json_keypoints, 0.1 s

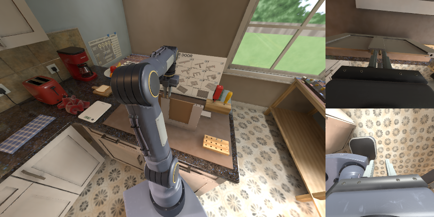R 201 -330 1126, -1 0 -100, 0 -100 0, 32. L 249 538 1198, 0 1 -100, 70 -72 -1, 14. Base. Head 65 45. Camera 5 74 1594, 30 64 -70, 91 -42 0
{"right": {"points": [201.7, -330.7, 1245.6, 200.8, -304.1, 1125.7, 200.8, -356.5, 1125.5]}, "left": {"points": [249.2, 536.1, 1318.1, 261.4, 525.3, 1198.0, 237.5, 550.0, 1198.2]}, "base": [0.0, 0.0, 0.000], "head": [1.138, 0.781]}

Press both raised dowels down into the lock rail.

{"right": {"points": [201.5, -331.0, 1245.5, 200.6, -304.4, 1125.6, 200.6, -356.7, 1125.4]}, "left": {"points": [242.1, 544.1, 1323.9, 254.7, 531.8, 1203.9, 230.8, 556.6, 1203.8]}, "base": [0.0, 0.0, 0.001], "head": [1.136, 0.781]}
